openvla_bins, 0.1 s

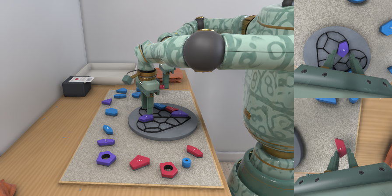R 94 -68 1101, 0 91 41, -19 -40 89, 24. L 0 39 825, 0 91 42, -40 -38 83, 41. Base. Camera 454, -1 -91 -41

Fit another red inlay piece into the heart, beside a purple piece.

125 126 113 128 131 129 0 135 128 118 128 142 134 88 128 128 128
